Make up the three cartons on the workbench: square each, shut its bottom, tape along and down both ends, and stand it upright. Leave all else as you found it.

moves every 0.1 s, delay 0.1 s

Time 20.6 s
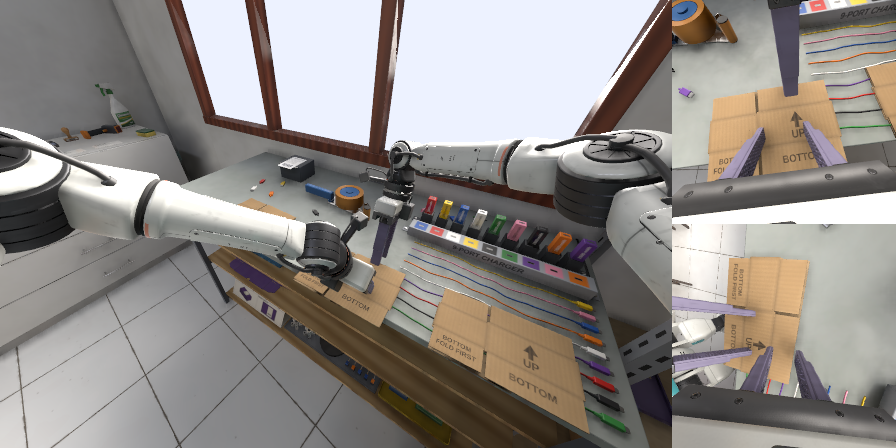C538 R528609352485596477553528580040e574527305 L512614338528586543584500445070e429522290 E493538

R500514503
R500517503
R500515503
R499509500500499500500
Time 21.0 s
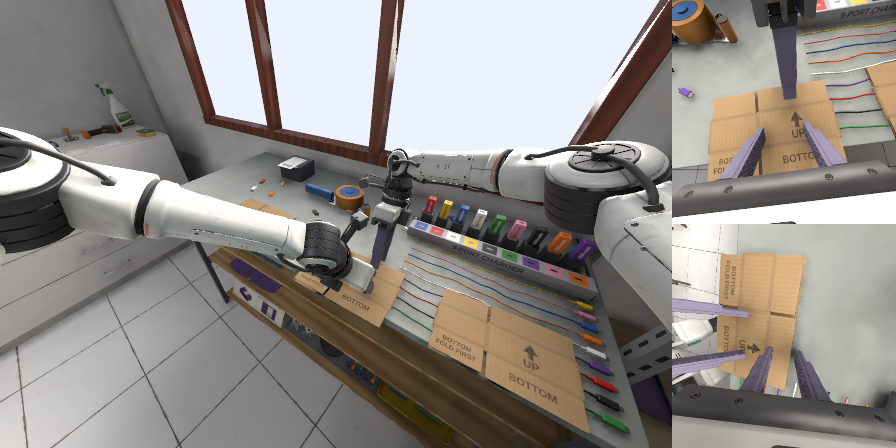C538 R528615353485596477553528580040e573530305 L512614338528586543584500445070e429522290 E493538

R497503496
R495503493
R495502493
R495499493
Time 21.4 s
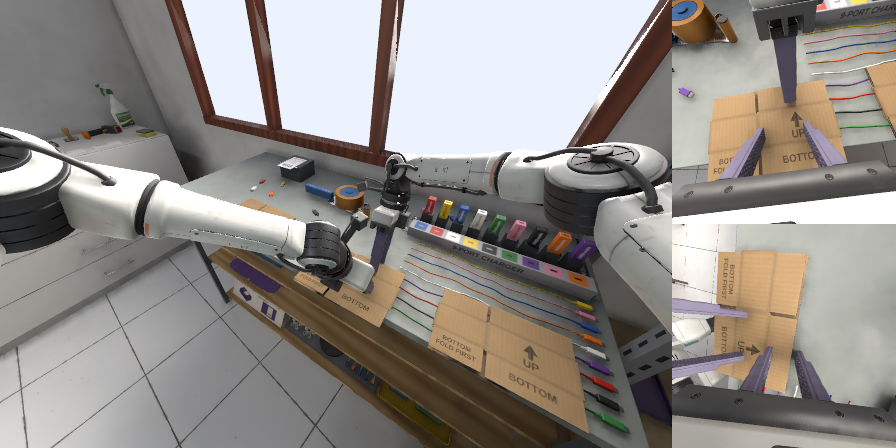C538 R527616352486596478552526581041e573531305 L511614338528586543584500445070e429522290 E493538

R496494495
R497487495
R495482493
R493482489
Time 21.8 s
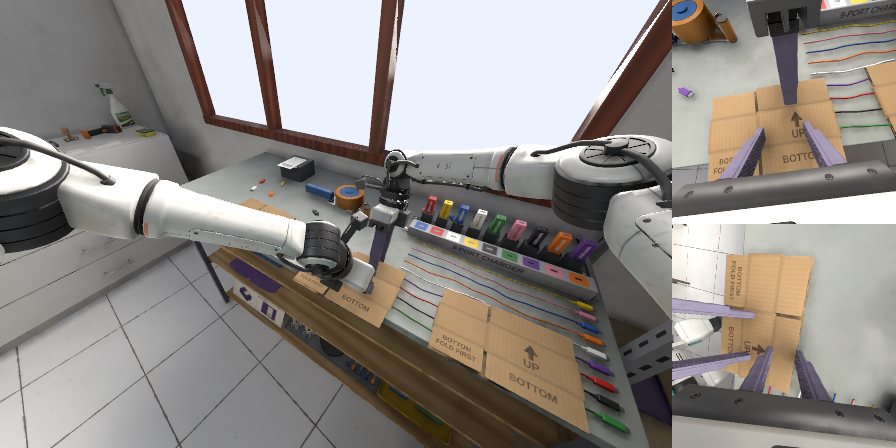C538 R526613350486596478552527581042e575528305 L511614337528586542584500445070e429522290 E493538

R491483487
R489487485
R488492484
R490503487
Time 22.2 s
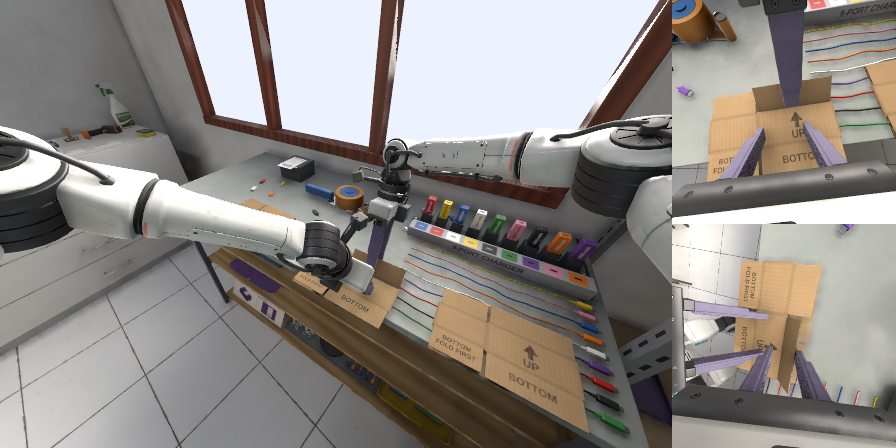C538 R524607347486597478553526581042e577523303 L511614337527587542584500445070e428522290 E493538

R494515491
R496521494e498505501
R497520495e497506502
R497512496
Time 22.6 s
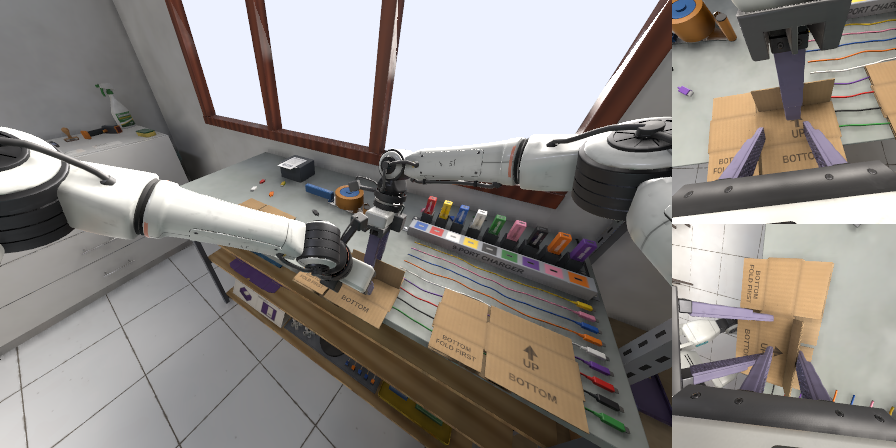C538 R521612343485596478552527581041e577524303 L511615337527587542584500445070e428522290 E493538

hold
R498502499
R499501499500500500492
R499501499
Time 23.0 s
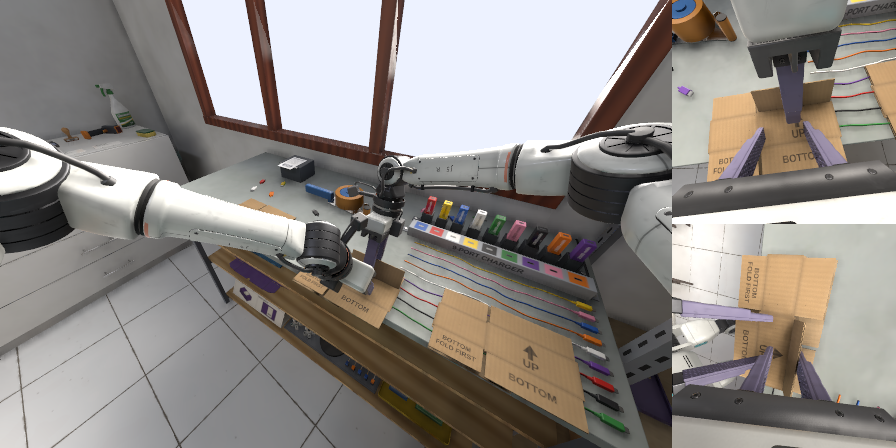C538 R521614343485596477552527581041e577525304 L511615337527587542584500445070e429522290 E493538

hold
R499501499499500500492
hold
R499501499500500501494
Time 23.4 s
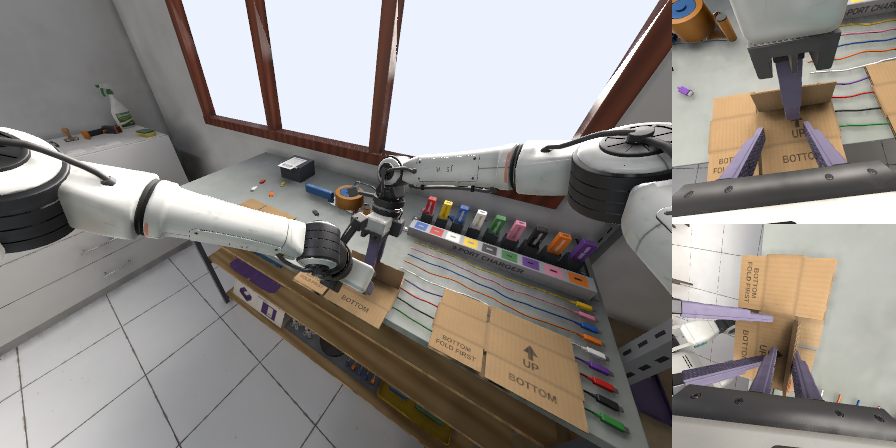C538 R521614342485596477553527581026e577525304 L511615337527587542584500445070e429522290 E493538

hold
hold
R499500500499499500492
R501501503
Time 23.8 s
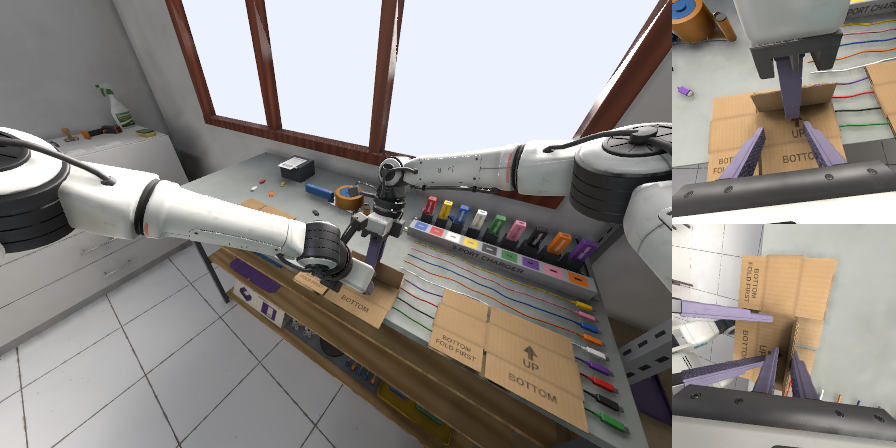C538 R521614343485596478553527581015e577525304 L511615337528587542584500445070e429522290 E493538

R502502504499499500494
R503503506500500500500
R503503506500500500497
R502502505
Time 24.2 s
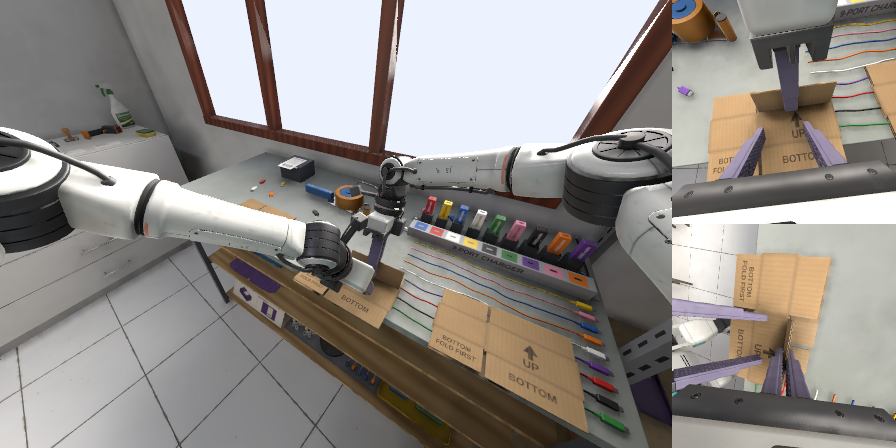C538 R522615345485596477552528581002e576527304 L511615337528586542584500445070e429522290 E493538

R503502504
hold
R502502503501500499497
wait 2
L490496506500502500460
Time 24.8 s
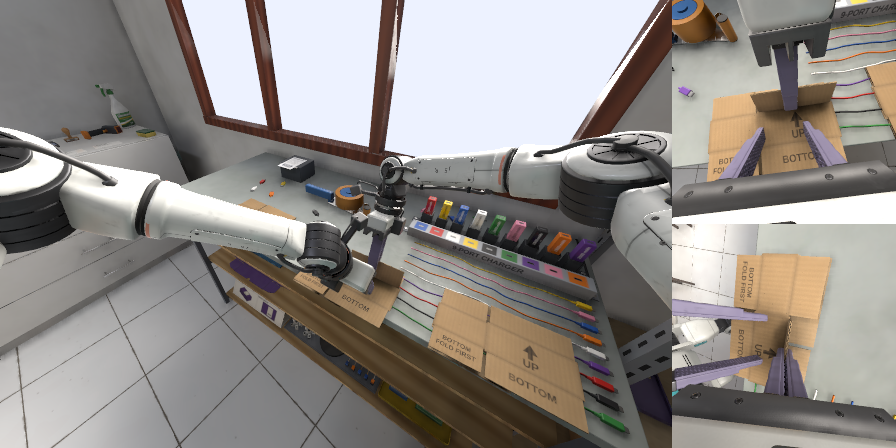C538 R522615345485596476552529581002e576527305 L511615338528586542584500446070e429522290 E493538

L480489514501504499460
R502502502 L473489525504508495460e467498492
L471495530507513493460
L470499531508515492460
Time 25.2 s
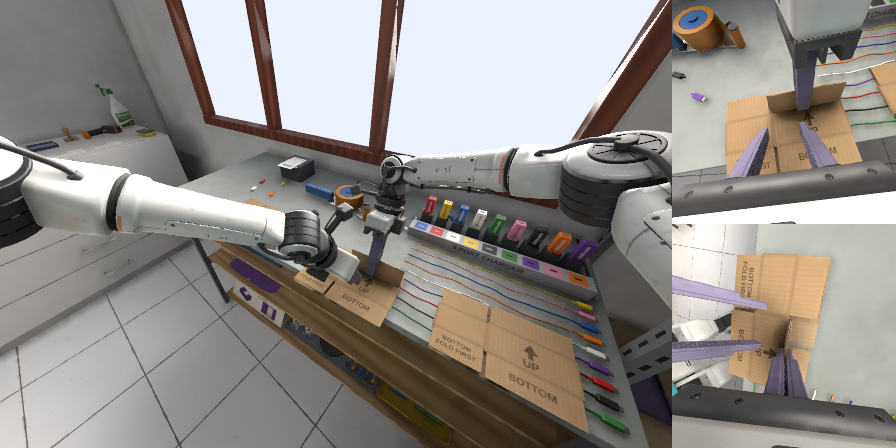C538 R522615345485596476552528581002e576527304 L506612341531585543581500442056e420521288 E493538

L471500530508515492473
L473501528508513493500
L476502525508511494500
L485506516505508497500
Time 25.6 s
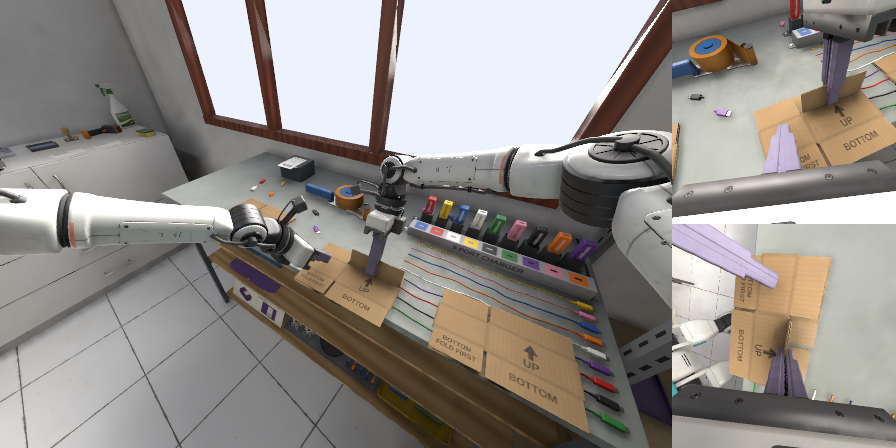C538 R522615345485596476552528581002e576527304 L492611356551574543566498425000e405530283 E493538

R501501502 L494510507
R500494502502500499500 L499506502
R499485502504500498500 L498499501
R496479503505501497500 L497494502
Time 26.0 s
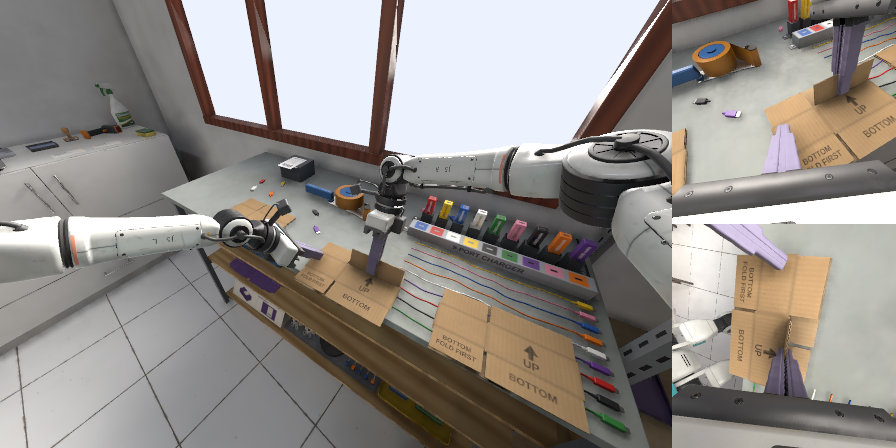C538 R522614345485596477552527581002e576526304 L488614360556571542560500420000e401538282 E493538

R494478504504500498500 L496496502
R492479506504500498500 L496498502
R490480507505501498500 L495500502
R488481508505501498500 L495501501
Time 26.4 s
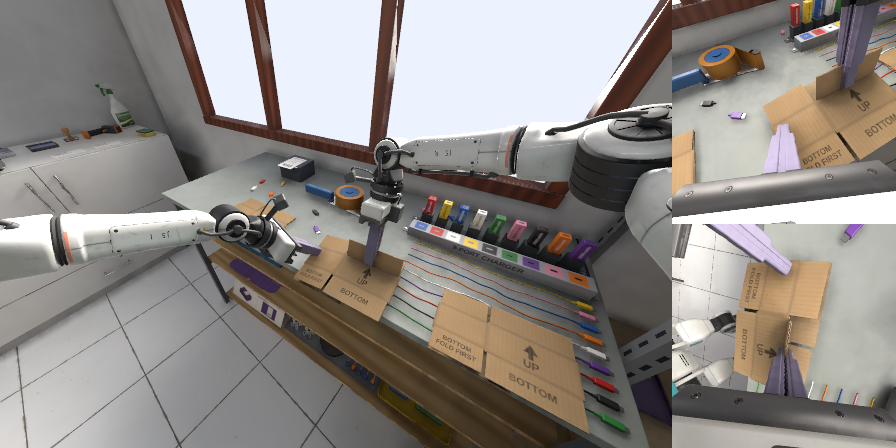C538 R521606346489598482552521582002e574520303 L486611361556570543560500420000e400538281 E493538

R487483510505501499500 L495503500
R485484511505501499500 L496503501
R484486511505501499500 L496503501
R482488511505501498500 L496503501
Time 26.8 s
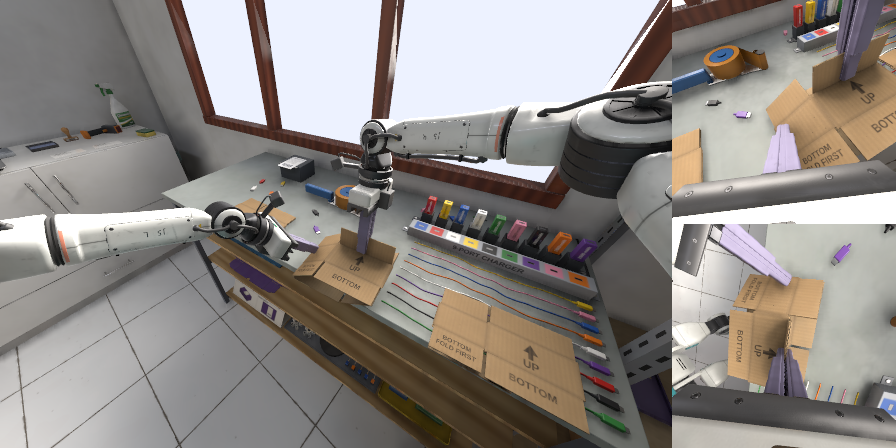C538 R516598349493599487553514584002e568516303 L484610363556570543561500420000e399538281 E493538

R481491512505501498500 L497504500
R480493512505500498500 L496506501
R479496512505500499500 L496506501
R478500512504500499500 L496508501
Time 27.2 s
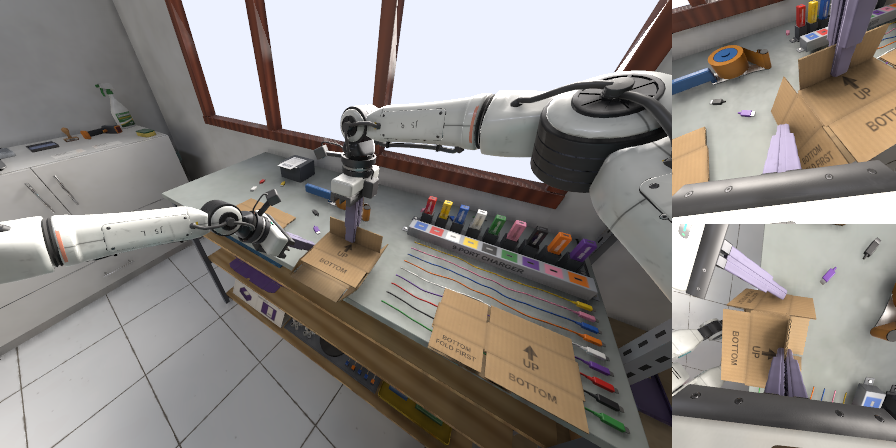C538 R508593355498600495555506584002e559515303 L482610365556570543561501420000e398539280 E493538

R479503511503499498500 L497509500
R485506507 L499510499
R493508502501499500500
hold
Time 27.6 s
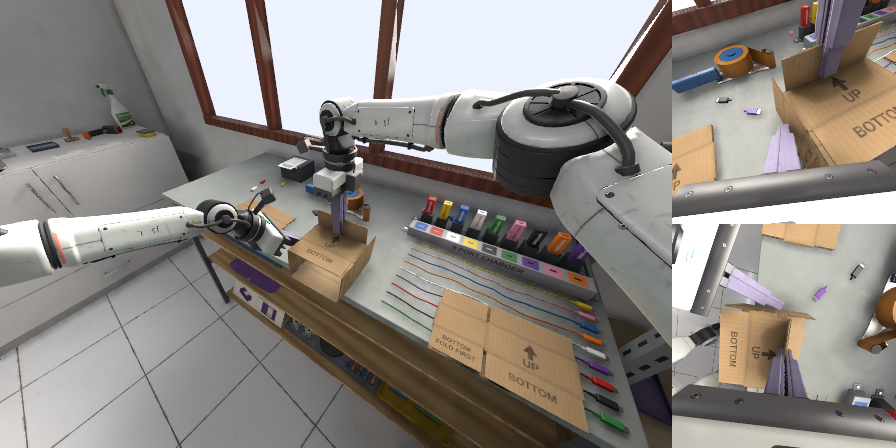C538 R501591360500600500555500584002e550516303 L479610367556570545561501421000e397541280 E493538

L505508495
L503507494498501501500
R496508500 L492503485500497499500
R495508501 L479498473502493498500
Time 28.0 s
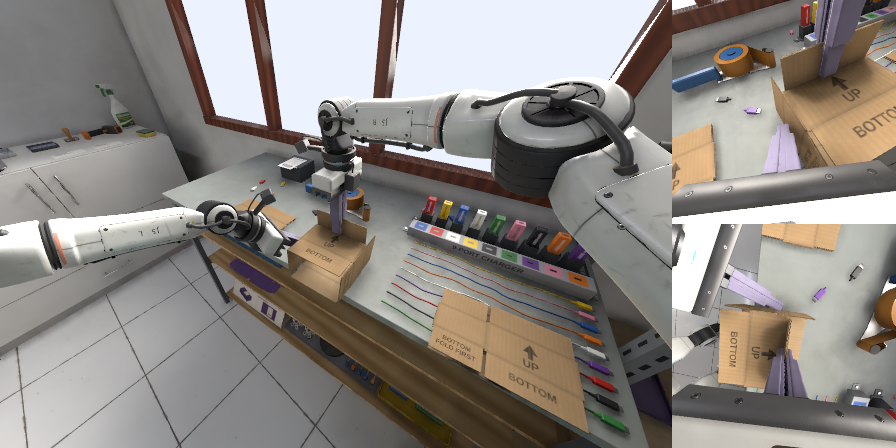C538 R501590360500600501554499584002e550516303 L479610366556570545562501421000e397541280 E493538

R496509503500501500500 L474493468502492497500e472468476
R497509503 L474490471502492496500e473478474
R498509502 L475491471502492496500e467503466
Re499501500 L473491470503491496500e462522457
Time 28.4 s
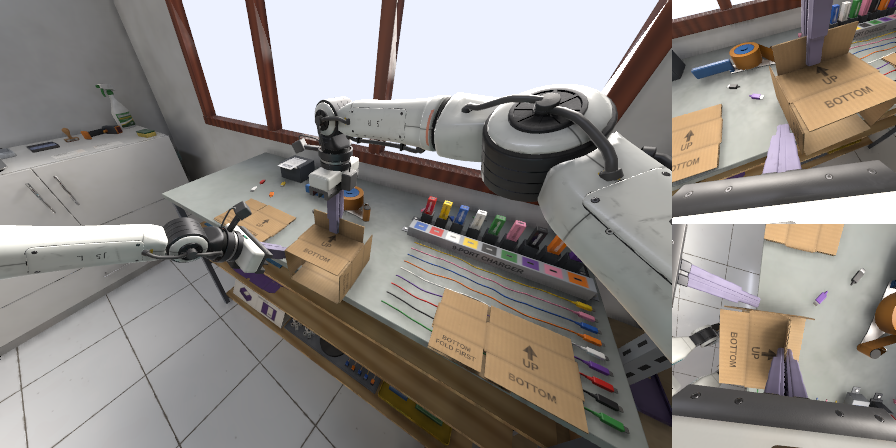C538 R499591360500600500553500585002e547518303 L469608355553565554571501429000e385531270 E493538

L478491479503491497500e472521465
L492493495502494498500
L505499508501498499500
L512501516
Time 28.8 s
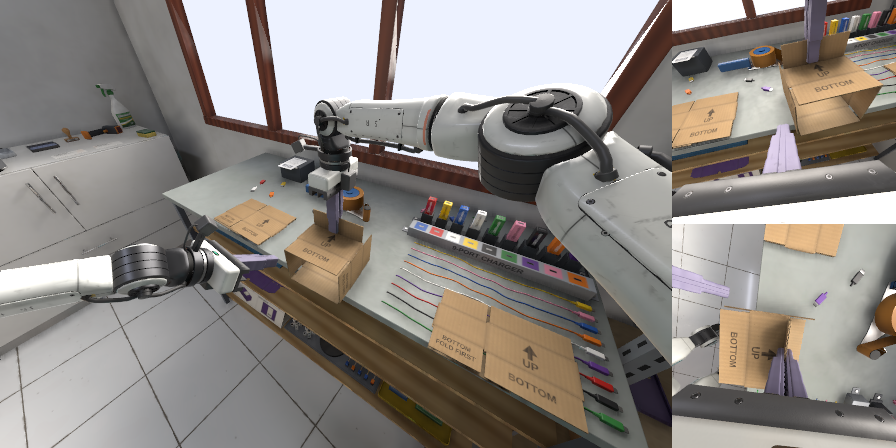C538 R498591361500600500553500585002e546517303 L461604346549560563579500438000e374539257 E493538

L519501509
L529501493
L532502487
L530503492e513512514
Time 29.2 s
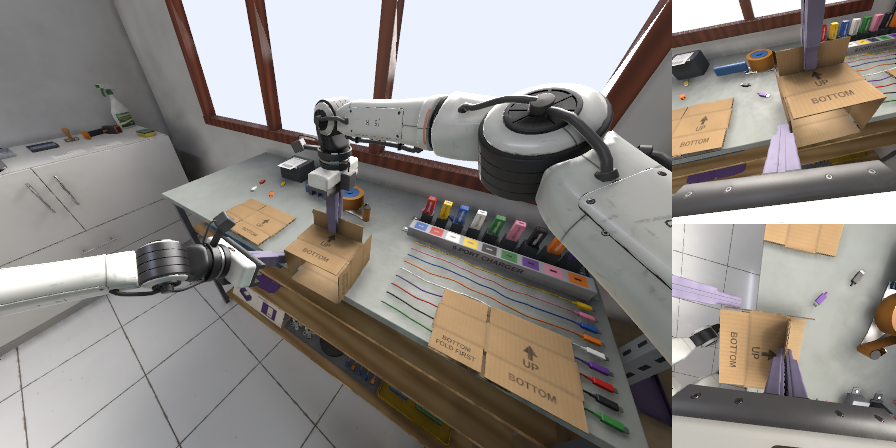C538 R498591360500600500554500584002e546517303 L469604348549560563579500438000e378542262 E493538

L529507499e514508516
L527511506e519510519
L521514514
L514516522
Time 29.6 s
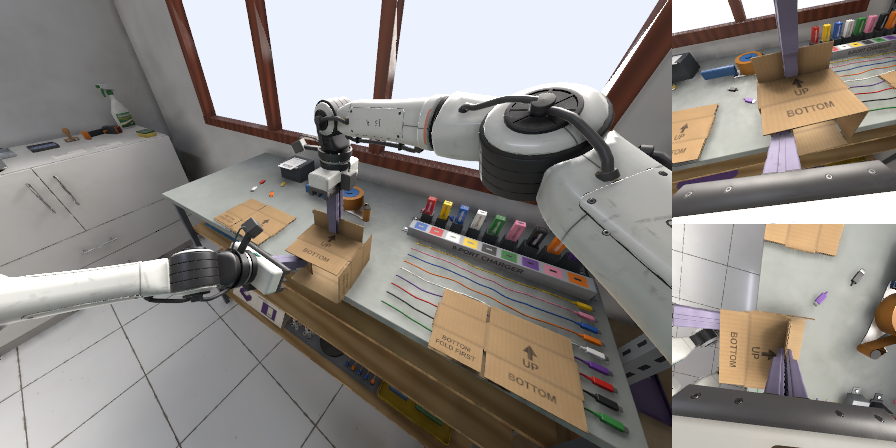C538 R499591360500600500553500585002e546517303 L480606347549560563579500439000e384547269 E493538

L506514527
L499514527
L497507510
L502497480500502500500e491497493
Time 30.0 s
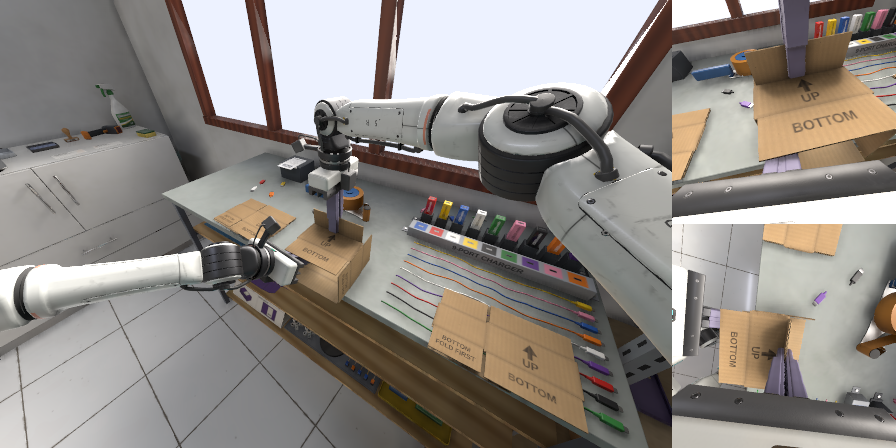C538 R498591361500600500554500584002e546517303 L484611357550560563578500438000e391549274 E493538

L506491458500503500500
L509488452500503500500
L512489452499502500500
L514489454e494503493
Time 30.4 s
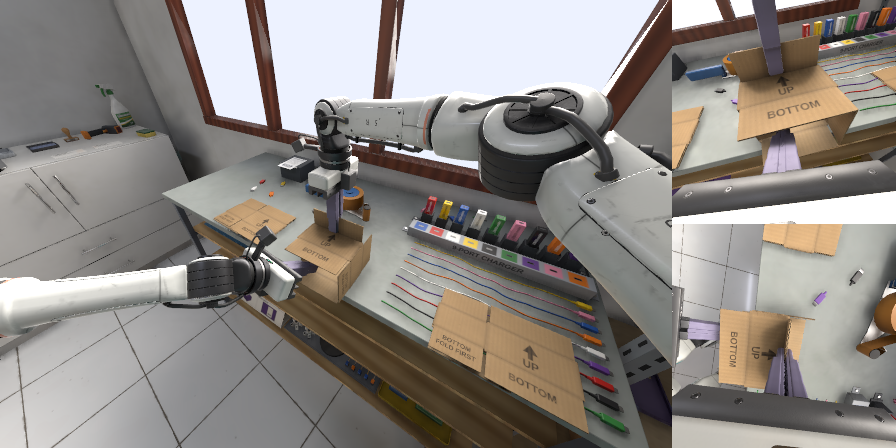C538 R498590361500600500554500584002e546517303 L486608343552560561576500435000e386550270 E493538

L518491457500501500500e500503499
L522493462
L527495468
L532499474
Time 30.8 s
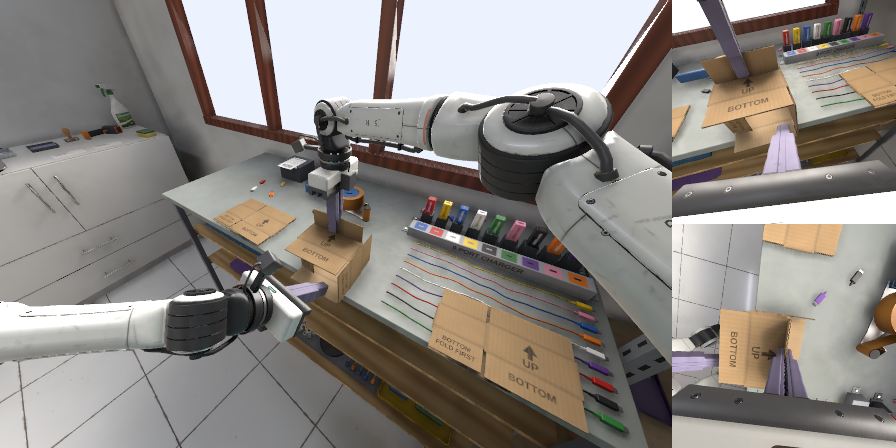C538 R498591361500600500554500584002e546517303 L494604324552560561576500435000e385553268 E493538

L531500490e527508521
L524501513
L505501528
L481500530
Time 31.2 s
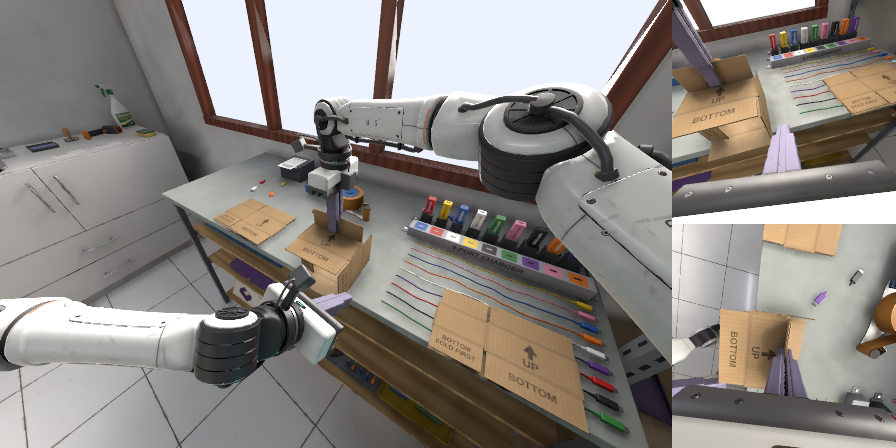C538 R498590361500600500554500584002e546517303 L506604320552560561576500435000e396556276 E493538

L471501528
L477504526
L487508527e497493499
L496511527
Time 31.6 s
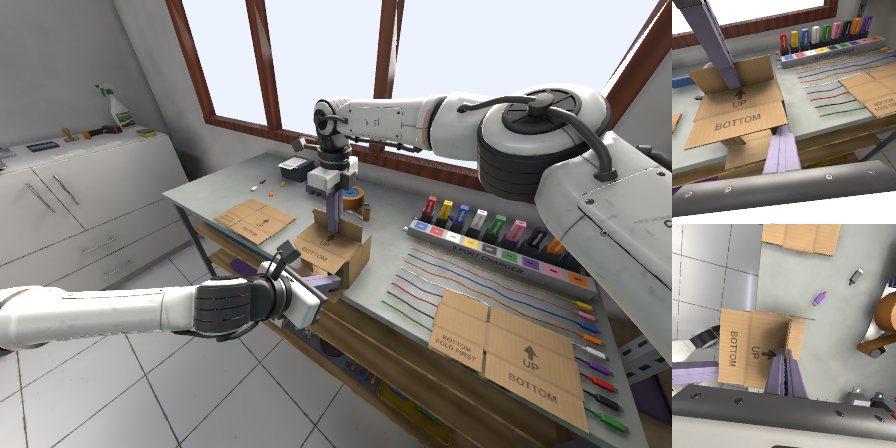C538 R498590361500600500555500583002e546517303 L499604330553560560575500434000e390553273 E493538

L505514525
L513516522
L519515516
L525512509
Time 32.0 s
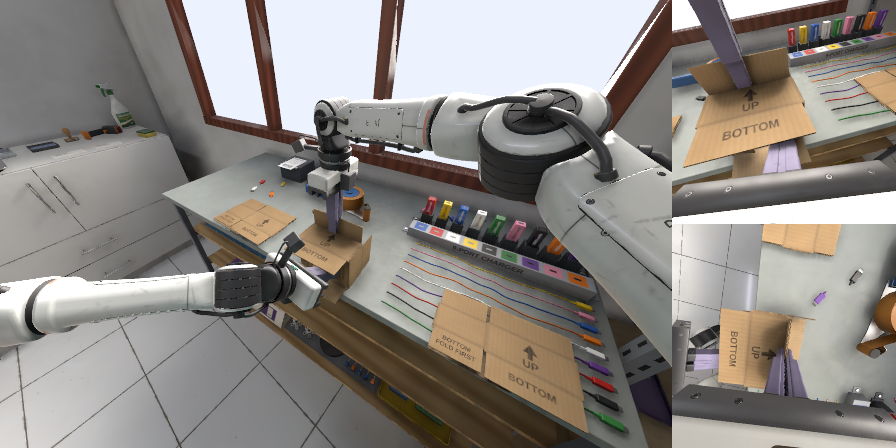C538 R498591361500600500555500584002e546517303 L500609341553560560575500434000e395554276 E493538

L522510504
L513505501
hold
hold
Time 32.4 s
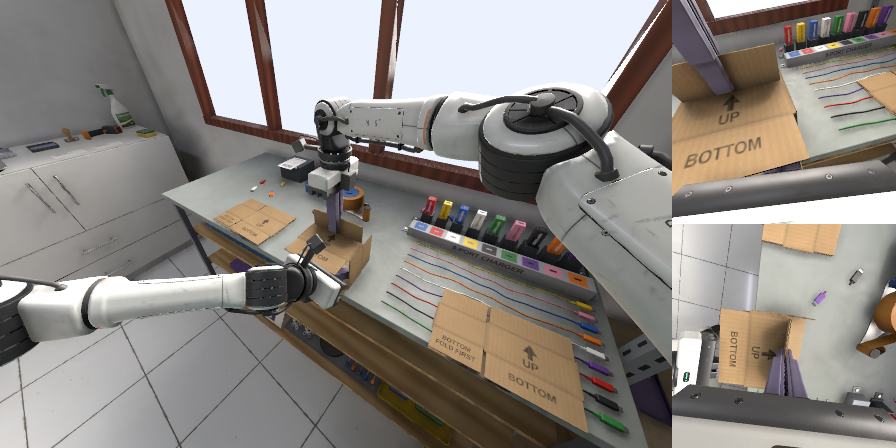C538 R498591361500600500555500584002e546517303 L507613344552560561576500435000e402558280 E493538

L484499491499502501500e484490493
L467498481498503502500e469484484
L459498477498503501500e463483477
L460500477498503501500
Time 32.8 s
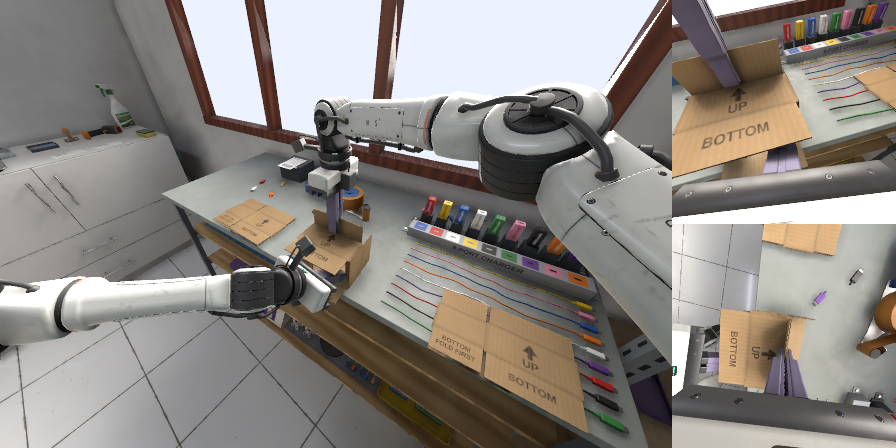C538 R498591361500600500554500584002e546517303 L501612340553561559574500433000e395555277 E493538

L463501479498503502500
L468504482498503502500
L480514489
L492524496
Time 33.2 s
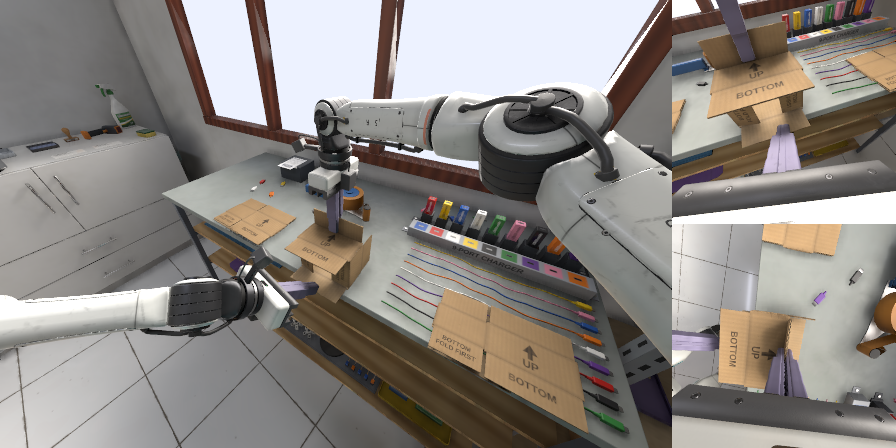C538 R498591361500600500555500584002e546517303 L485612330554564555571500430000e382549265 E493538

L498530500e503516499
L500527502e505515501
L504516507e506508505
L508505512
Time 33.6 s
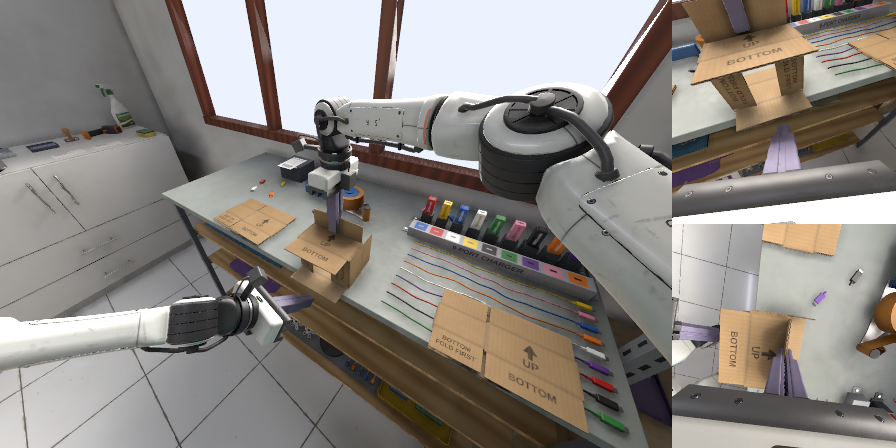C538 R498591361500600500555500584002e546517303 L483623329554564554571500429000e381555263 E493538

L510500515
L509498515
L505492510
L502485503
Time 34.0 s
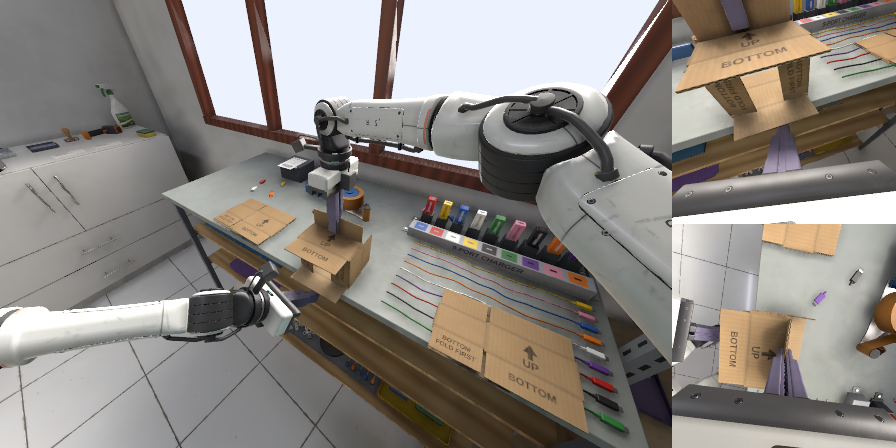C538 R498591361500600500554500584002e546517303 L486624334554564554571500429000e386556268 E493538

L500481502
L500481502
L503478505e501482505
L506476511
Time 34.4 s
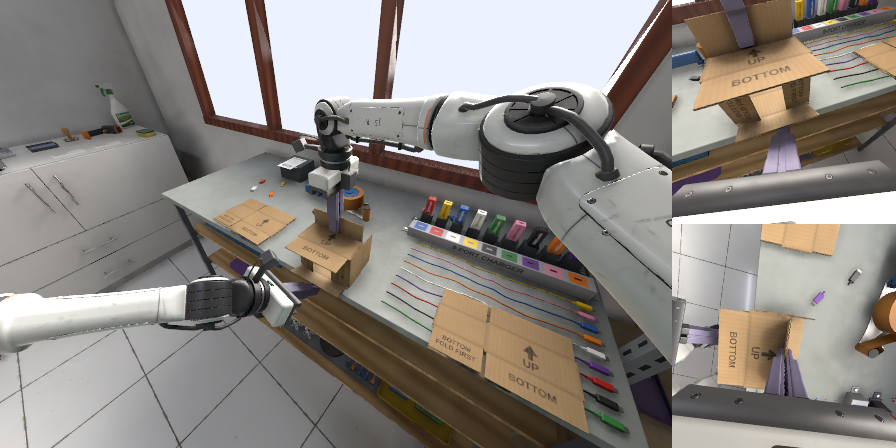C538 R499591361500600501555499584002e546517303 L487618335554565554571500429000e385551269 E493538

L511478519
L514483523
L510491516
L504496508
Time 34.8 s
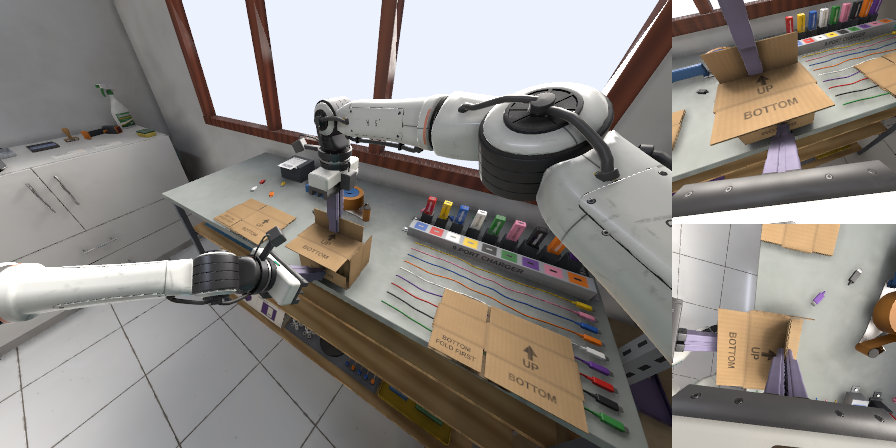C538 R499591361500600501555499584002e546517303 L491610341554565554571500429000e390544274 E493538

hold
hold
hold
L500499500
L492492488
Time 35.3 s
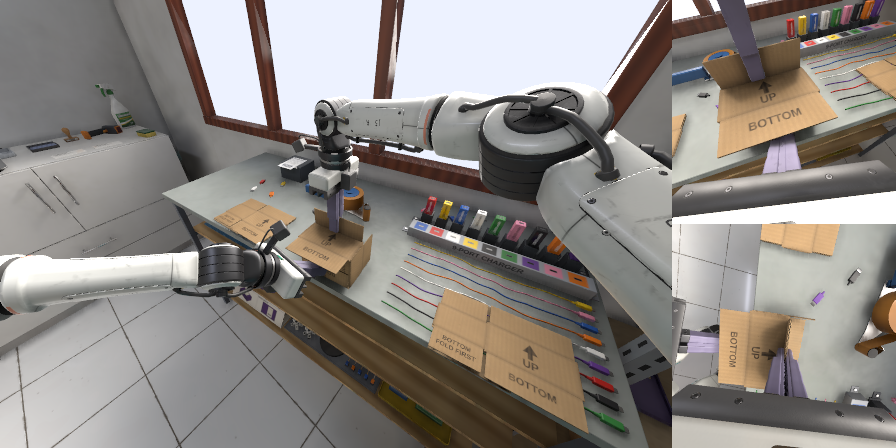C538 R499591361500600501555499584002e546517303 L491608343554565554571500429000e390544275 E493538

L483484475e477489480
L479479469
L482479471
L488477482
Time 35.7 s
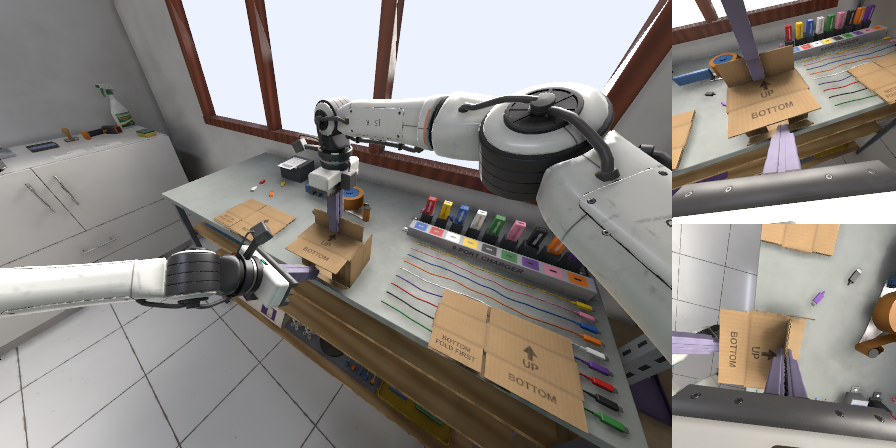C538 R499591361500600501554499584002e546517303 L486602334554564555571500430000e383540267 E493538

L495473494
L499471499e498478496
L501473501e500477498
L504485507e506487505
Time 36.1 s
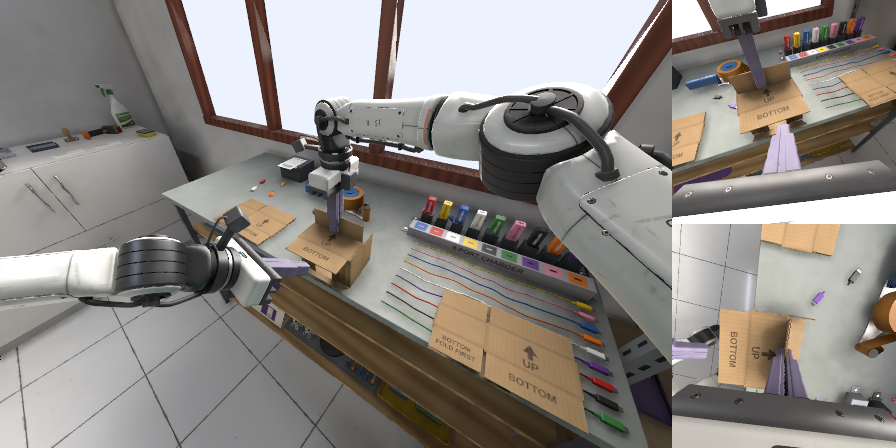C538 R499591361500600501554499584002e546517303 L482592329554564555571500430000e378533262 E493538

L508496513
L510501516
L510503515
L506510509
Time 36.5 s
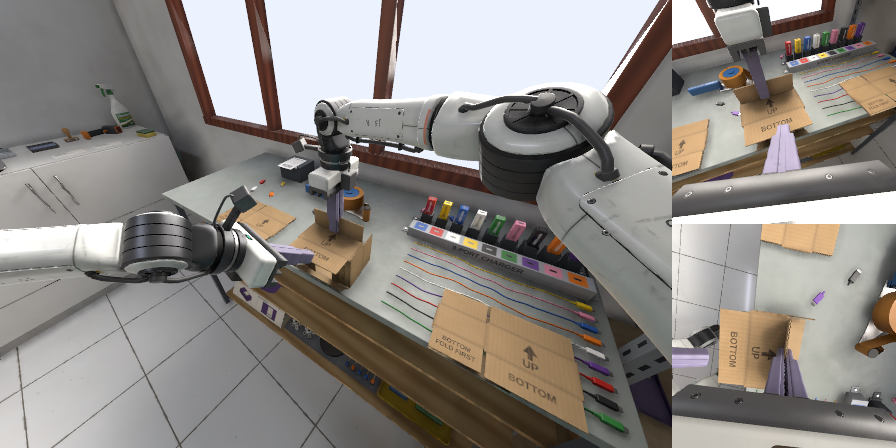C538 R499591361500600501554499584002e546517303 L485586333554564554571500429000e382530266 E493538

L501517503
L499519501
L499520501
L502522505
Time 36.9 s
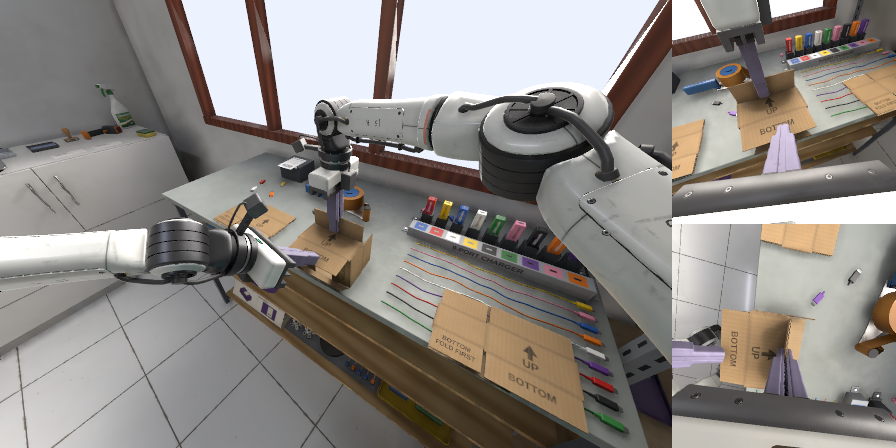C538 R499591361500600501554499584002e546517303 L487592336554564554571500429000e384534268 E493538

L505524509e508512509
L509521515e514507514
L510517519
L507510514
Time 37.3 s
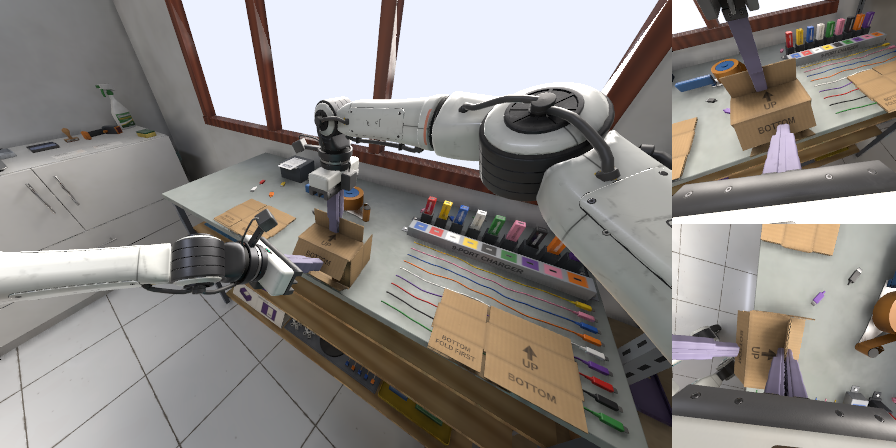C538 R499591361500600501554499584002e546517303 L489600339554564555571500429000e387538272 E493538

hold
hold
hold
hold
L499498500
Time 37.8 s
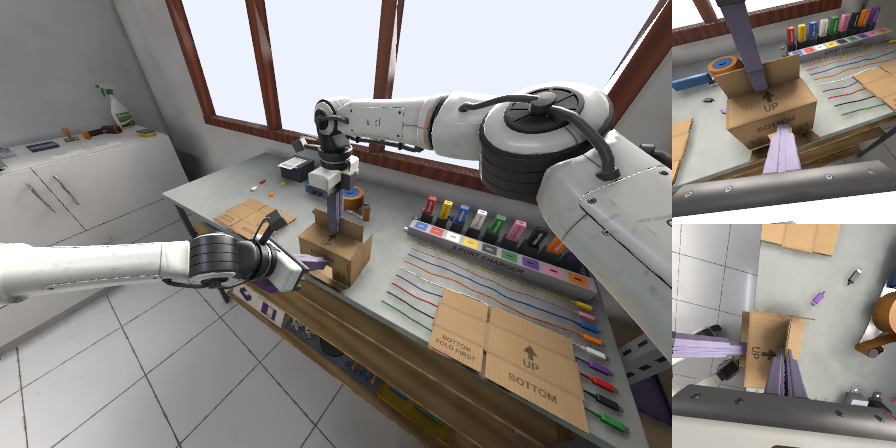C538 R499590361500600501554499584002e546517303 L491602342554564554571500429000e389539274 E493538

L489491489
L479483478
L474479472
L475481472
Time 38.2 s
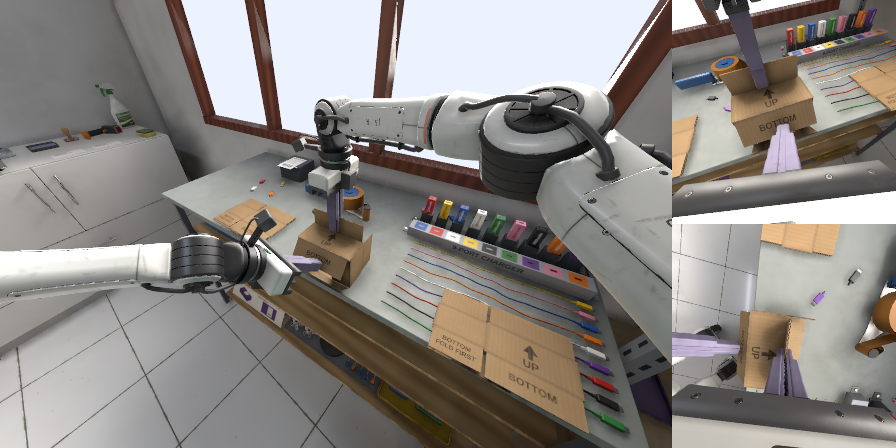C538 R499590361500600501554499584002e546517303 L488600338554564554571500430000e384537269 E493538

L485488483
L495496494
hold
hold
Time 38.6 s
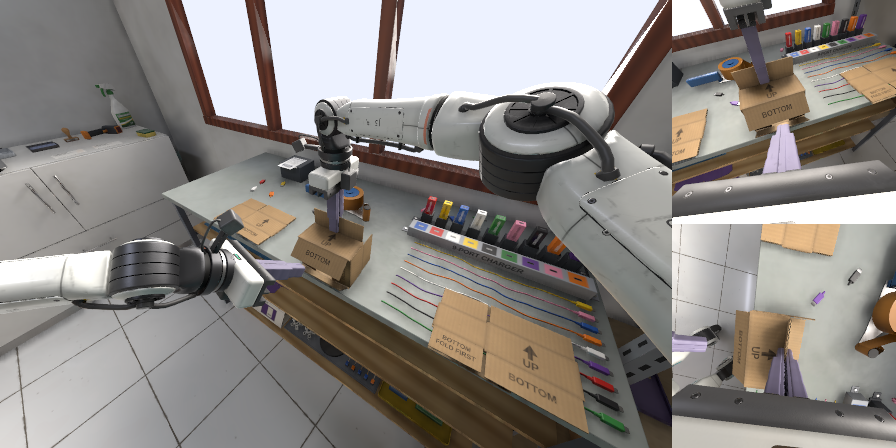C538 R499590361500600501554499584002e546517303 L480593329554564555571500430000e377535261 E493538

hold
hold
L500501502
hold
hold
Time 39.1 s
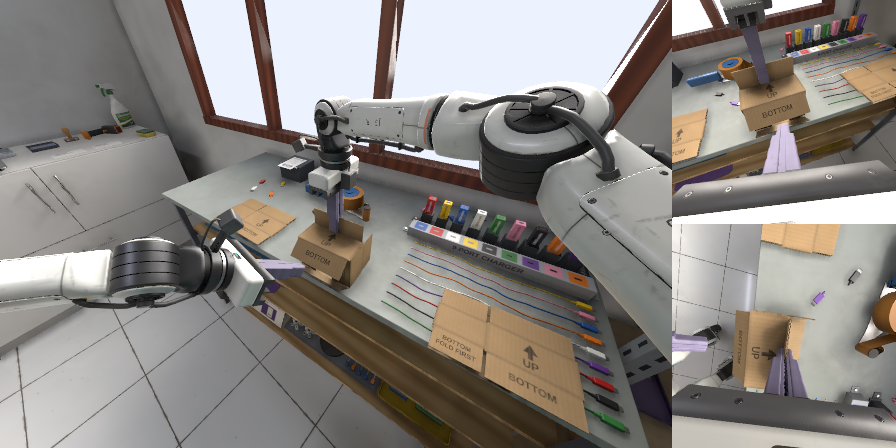C538 R499590361500600501554499584002e546517303 L480593330554564555571500430000e377535261 E493538

hold
R499505499 L500483508494497505540e511474511
R500501500499500500510 L500466515489494510540e523454520
R502500501 L501458517487492512540e530451521
R502501502500500500528 L501461514488492511540e531460518
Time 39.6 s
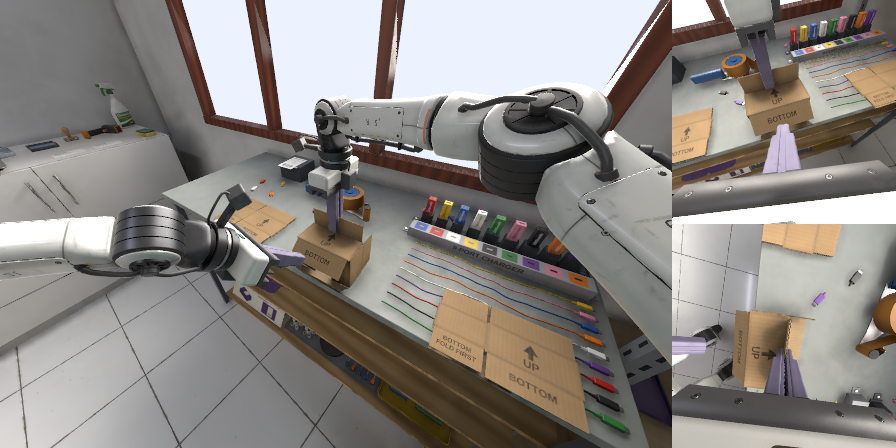C538 R499590361500600500554500584002e546517303 L480586333547572551574500433000e382525265 E493538

R503501504 L501474508492495507540
R504501506500500500534 L501491502497499502540
R504500507 L499500500500500500534
R504500507500500500504
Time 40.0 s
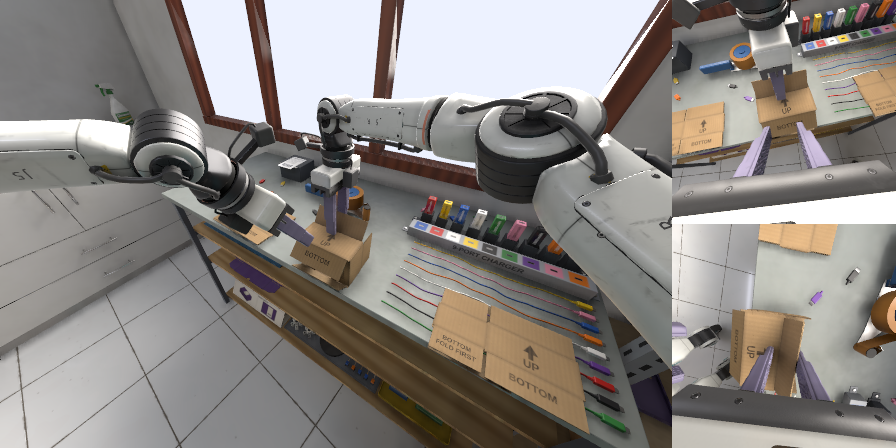C538 R500590363500600500554500584046e545518303 L480575336535582545579500438054e391514270 E493538

R505501506 L500501500
R504497505
R502477502
R502458499
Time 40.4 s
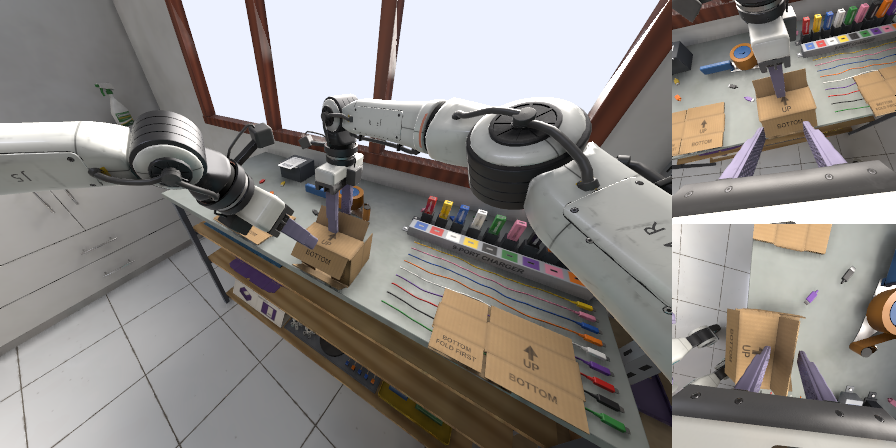C538 R501590365500600500554500584050e544520303 L480575336535582545579500438070e390514270 E493538

R509460489
R518473479499500500500
R528486471498500501500
R532494465
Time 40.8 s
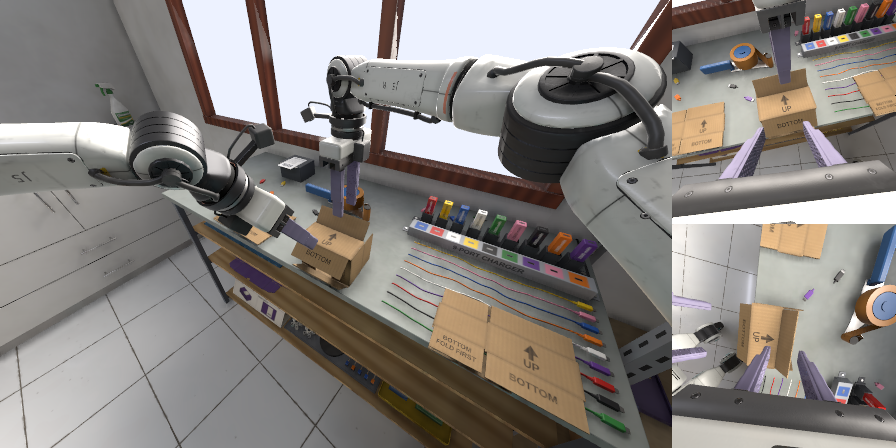C538 R506575361500600500554500584050e551510301 L480575336535582545579500438070e391514270 E493538

R533498462498500501500
R535498460497500501500e552482482
R536498460497500501500
R536498460497501501500
